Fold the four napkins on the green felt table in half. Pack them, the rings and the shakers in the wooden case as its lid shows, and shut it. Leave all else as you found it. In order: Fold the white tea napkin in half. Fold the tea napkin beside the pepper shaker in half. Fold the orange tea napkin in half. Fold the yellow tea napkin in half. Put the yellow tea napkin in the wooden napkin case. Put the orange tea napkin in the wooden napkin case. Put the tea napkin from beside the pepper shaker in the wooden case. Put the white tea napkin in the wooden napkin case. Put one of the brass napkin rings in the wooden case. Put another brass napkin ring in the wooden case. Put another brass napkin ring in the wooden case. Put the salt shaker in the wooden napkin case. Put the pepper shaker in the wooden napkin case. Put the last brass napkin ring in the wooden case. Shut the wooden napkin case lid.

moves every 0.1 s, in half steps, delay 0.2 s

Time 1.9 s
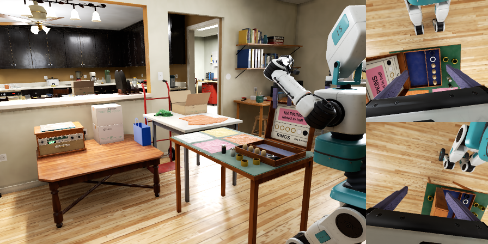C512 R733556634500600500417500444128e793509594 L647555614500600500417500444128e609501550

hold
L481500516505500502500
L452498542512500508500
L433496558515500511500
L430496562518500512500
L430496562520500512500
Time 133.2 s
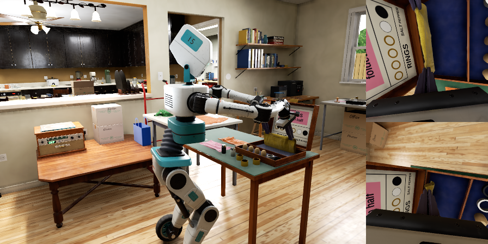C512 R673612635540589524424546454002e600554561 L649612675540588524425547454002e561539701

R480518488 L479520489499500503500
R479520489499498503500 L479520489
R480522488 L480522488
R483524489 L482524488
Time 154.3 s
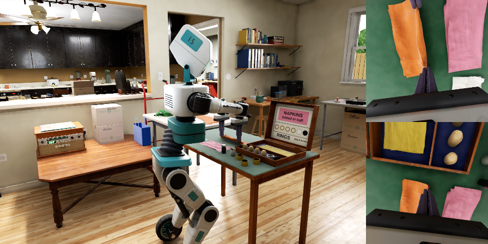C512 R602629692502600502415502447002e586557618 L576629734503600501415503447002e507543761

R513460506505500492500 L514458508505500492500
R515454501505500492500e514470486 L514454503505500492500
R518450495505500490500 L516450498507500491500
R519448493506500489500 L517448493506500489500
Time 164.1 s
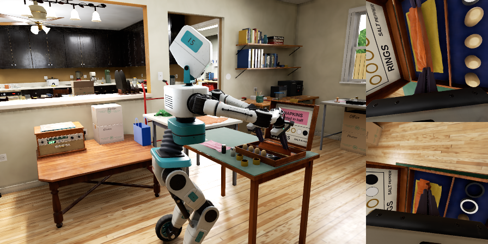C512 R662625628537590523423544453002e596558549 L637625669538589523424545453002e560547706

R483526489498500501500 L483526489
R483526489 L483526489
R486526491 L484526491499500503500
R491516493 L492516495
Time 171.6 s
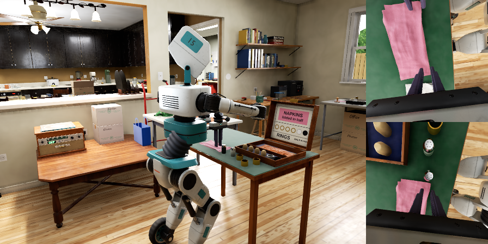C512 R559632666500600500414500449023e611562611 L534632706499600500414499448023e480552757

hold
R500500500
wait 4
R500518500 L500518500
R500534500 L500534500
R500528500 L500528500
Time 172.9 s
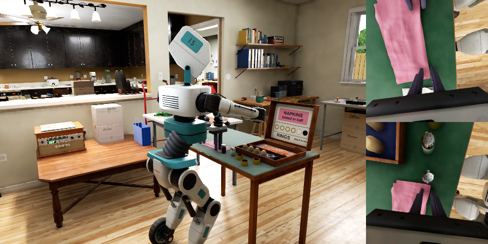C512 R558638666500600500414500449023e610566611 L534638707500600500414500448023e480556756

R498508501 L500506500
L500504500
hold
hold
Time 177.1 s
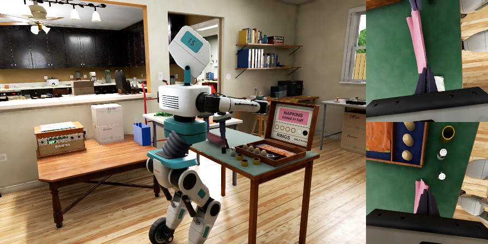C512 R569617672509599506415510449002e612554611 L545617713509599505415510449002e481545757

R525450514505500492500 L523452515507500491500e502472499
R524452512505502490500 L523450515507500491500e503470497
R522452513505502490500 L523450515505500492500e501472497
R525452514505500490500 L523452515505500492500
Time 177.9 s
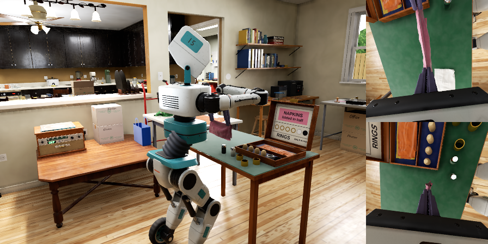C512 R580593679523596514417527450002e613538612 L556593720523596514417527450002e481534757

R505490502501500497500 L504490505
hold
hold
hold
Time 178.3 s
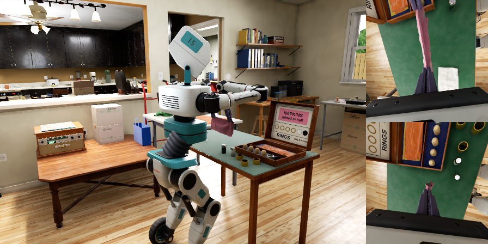C512 R582590680525596515418529451002e612534612 L558589721525596515418529451002e481532756

hold
hold
hold
hold
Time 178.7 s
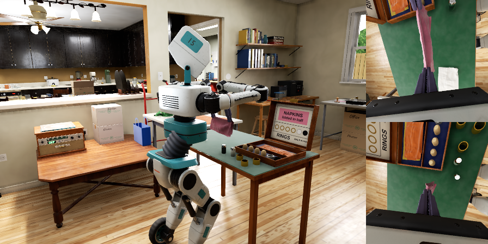C512 R582590680525596515418529451002e612534612 L558589721525596515418529451002e481532756

hold
hold
hold
hold
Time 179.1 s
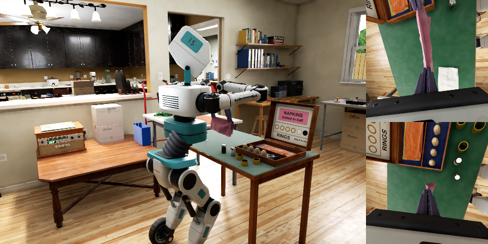C512 R582590680525596515418529451002e612534612 L558589721525596515418529451002e481532756

B500500498
B500500489
B500500474
R501502497 L501502497 B500500457
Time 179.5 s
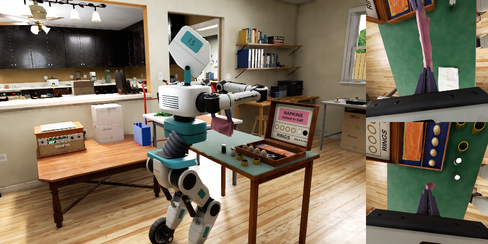C512 R582590679525596515418529451002e612534611 L558589720525596514418529451002e482532756

B500500444
R501500497 L502500499 B500500437
R501500497 B500500436
B500500440
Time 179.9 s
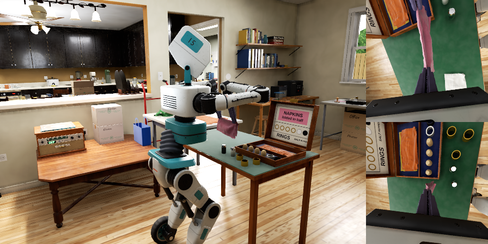C512 R589590666527596512412529463002e610534597 L571590710527596511412529463002e498532757

B500500449
B500500463
B500500480
R499500503 L497500503
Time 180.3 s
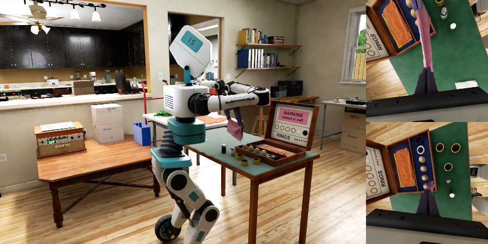C512 R594590649528596507407529479002e603534576 L584589695528596506407529479002e521532753

hold
hold
L501500502
hold
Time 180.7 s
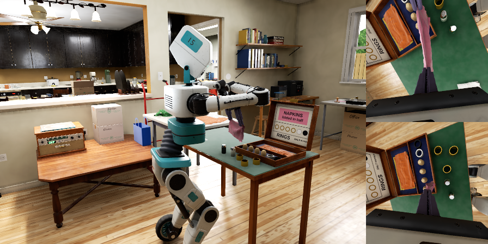C512 R595590647529596506406529481002e601534573 L585589694529596505406529481002e526532753

hold
hold
R500500500 L500500500
R504500499500500500500 L502500499
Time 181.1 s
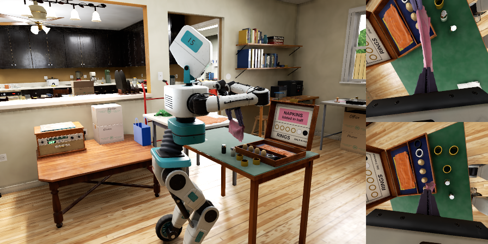C512 R595590647529596506406529481002e601534573 L586589694529596505406529481002e525532753

R529500497501496497500 L522500496501496497500
R558500495502492495500 L545500489502492495500
R574502491502490495500 L556502485502490495500
R575502490502488493500 L556502485503488492500
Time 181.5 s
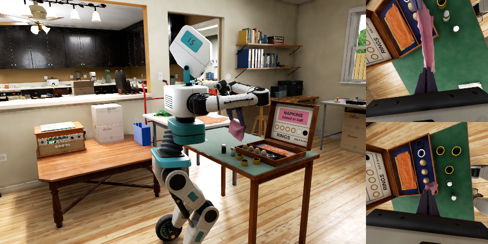C512 R599590647530595508407531479002e601535571 L589589693530595506407530479002e527532752

R574500493503488492500 L555500487503488492500
R572500493503488492500 L557500486502488493500
R574500493502490493500 L557502486502490493500
R576500492502490493500 L557502486503490492500
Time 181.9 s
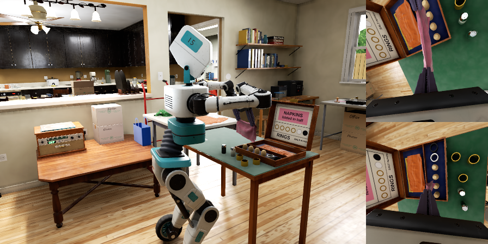C512 R615590645533594512411535471002e600537564 L601590690533594511411535471002e536532745

R574500493503488492500 L556500485503490492500
R574500493503488492500e496502480 L554500485502488493500
R573500495503490492500e498498488 L555500487502488493500
R573500495503490492500 L555500487503490492500
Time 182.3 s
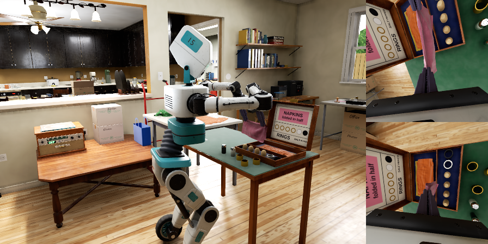C512 R632590644536592516415539464002e600539559 L614590687536592516415539465002e544532737

R574500493503490492500 L557500486503490492500
R574500491503488492500 L556500485503488492500
R572500493503488492500 L555500487503488492500
R572500493502490493500 L555500487503490492500
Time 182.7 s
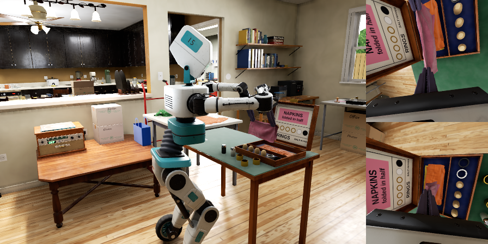C512 R648590642539590521420544459002e600539557 L626590684539590521420544458002e550532728

R565504490500494496500 L553506488502494495500
R557510486 L551512489
R553514486 L551512489
R553514486 L552514490
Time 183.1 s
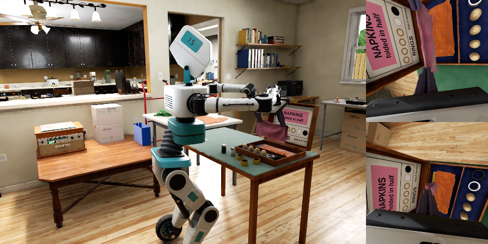C512 R663591640540588525425547454002e600541558 L638591681540588525425548454002e556533717

R553514486 L552514490
R551512489 L552514490
R540512497 L540514497
R528514506 L527514509
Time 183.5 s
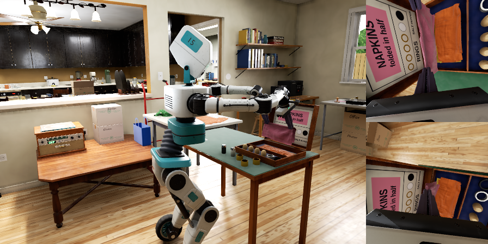C512 R674594638540588525425547454002e601543562 L650594678540588525425547454002e560536705

R521516511 L521514515
R520516512499500498500 L518516514
R516518507 L514520509
R508520505 L507522508
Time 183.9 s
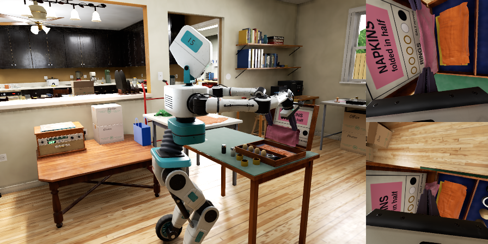C512 R681597639540588525425547454002e601545568 L656597680541588525425548454002e562538698

R505522502 L505522507
R505522502 L504522505
R504514500 L503514501
R502506499 L501504502
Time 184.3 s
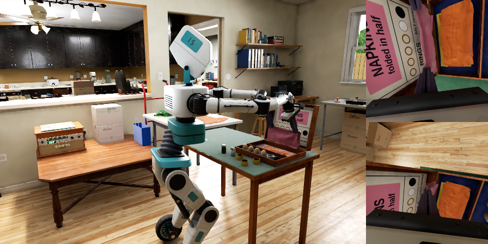C512 R682602640540588525425548454002e601547571 L658602681541588525425548454002e562541696

hold
hold
hold
hold
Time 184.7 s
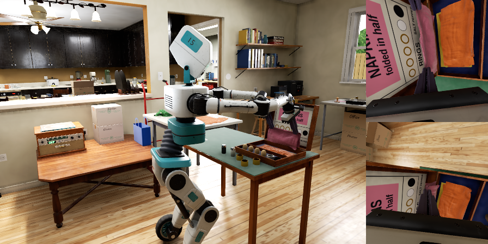C512 R683603641541588525425548454002e601548572 L658603681541588525425548455002e562542696

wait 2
R499502498 L498502501
R494514496e500496489 L492514497
R487526490e501504480 L486526492
R480522486 L479524489498500501500
R472516483499500503500 L473516485
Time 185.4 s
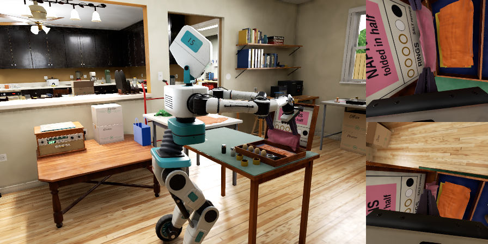C512 R682605640541588525425548454002e601547571 L657605680541588525425548454002e562542696

R469510482 L470510484499500503500
R471512481 L470512484
R474516482 L473516485
R477520485 L476518488
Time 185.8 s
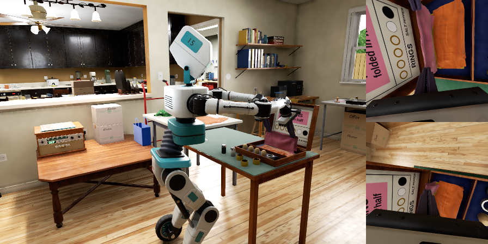C512 R676608636540588525425547454002e601549564 L651609677541588524425547454002e562544701

R480520486 L479518489
R480520486499500503500 L479518489499498503500
R479520485 L479518489
R480520486 L480520488501500502500
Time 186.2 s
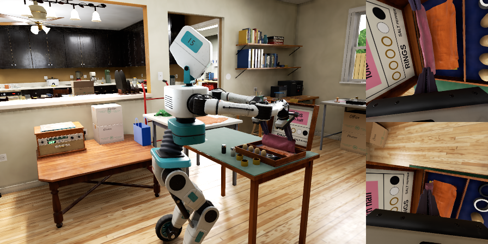C512 R671612633540588525425547454002e599551557 L646613674540588524424547454002e561545704

R480522488498500501500 L481522490
R482526488 L481524490
R482526488 L481526490499500503500
R483526489 L483526489
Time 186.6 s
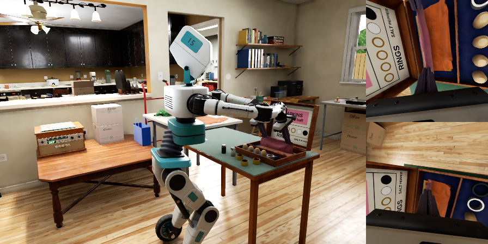C512 R667617631539589524424546453002e598553553 L642617671539589524424546454002e561547705

R485526489499500503500 L484524491
R485526489 L484524491
R483526489 L484526493
R486528491498500501500 L484526493499500503500
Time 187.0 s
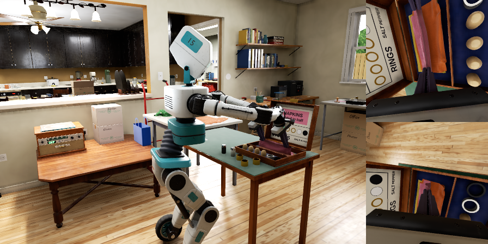C512 R663622628538589524424545453002e597555550 L638623669539589523424545454002e560549706

R488526492 L486526492
R488526492 L487526494
R487528490e495506491 L487526494
R488526492e498500494 L489524494
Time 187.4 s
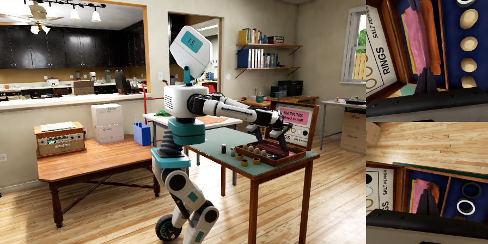C512 R660628627537590523424544453002e596557548 L635628667538590523423544453002e560552706

R493516494e499502498 L492516497
hold
hold
hold
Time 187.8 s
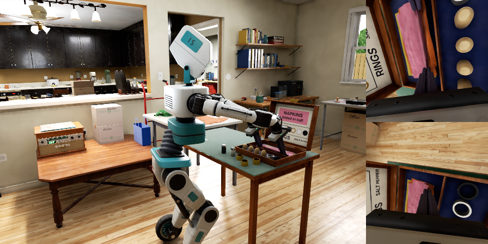C512 R658633625537590523424544453002e595558546 L633633666538590523423544453002e560554706

R497494497495502508500 L495494498495498508500
R491490493489502517500 L492488495489498517500
R489486494486500520500 L490486495489500521500
R491488493488500518500 L489488494488500520500
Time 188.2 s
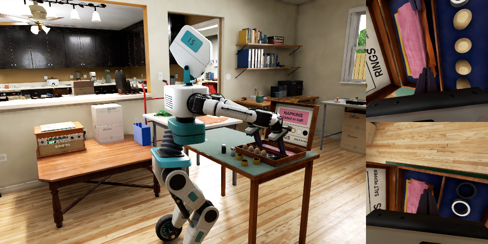C512 R657632625533592521421539452002e595558547 L632632665534592520422539452002e560554706

R491496493488500518500 L489496494488500520500
R491504493486500520500 L490504495489500521500
R492508495486500520500 L492508495489500521500
R493508494488500518500 L492508497488500520500
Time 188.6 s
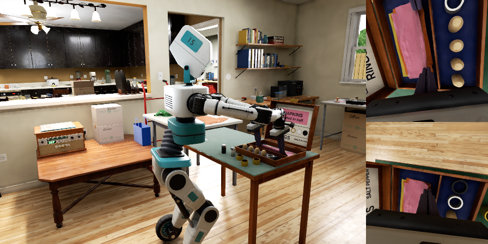C512 R655630623519597512417523449002e598555554 L630630664519597511417522449002e560553704

R496508495492500512500 L495508498492500512500
R497506499496500506500 L498508501498500505500
R500506500497500503500 L498506501500500504500
R501506497497500503500 L498506501
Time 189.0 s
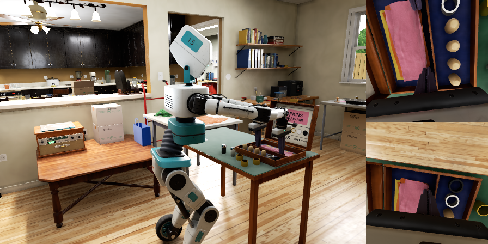C512 R654632623508600505415509448002e600555562 L629632663508600504415509448002e561555701

R501508497 L500506500499500503500
R500506500498500501500 L501506502499500503500
R500504500498500501500
hold
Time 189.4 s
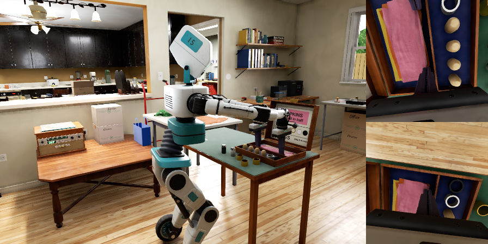C512 R654633623506600504415507448002e600556565 L629634663506600503415507448002e561556699

hold
hold
R502500499500500500511 L501500502500500500511
hold
L501498502
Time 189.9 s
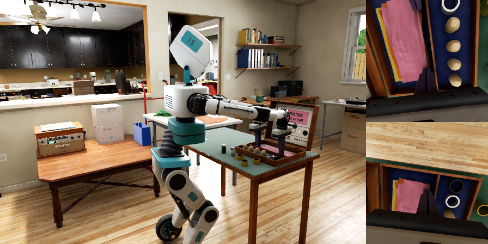C512 R653634623505600503415506448002e600556565 L629634663505600503415506448002e561556698

hold
hold
hold
R501498502
hold
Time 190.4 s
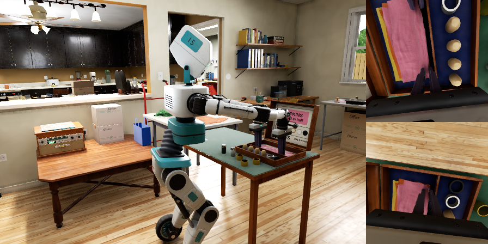C512 R654634622505600503415506448013e600556565 L629634663505600503415506448013e561556699

R501498502
L503498501
R503494501 L503494501
R500486500 L500486500
R500478500 L497478499
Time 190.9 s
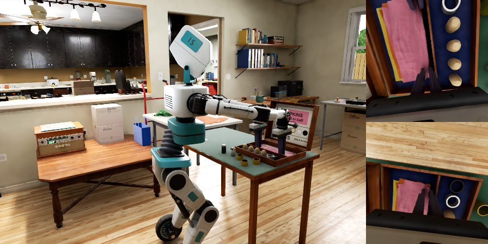C512 R654633623505600503415506448013e600556566 L629633663505600503415506448013e561556698

R500476500501500497500 L499476498501500497500
R500478500 L500478500
R499478498 L500480500
R492474501 L493474503
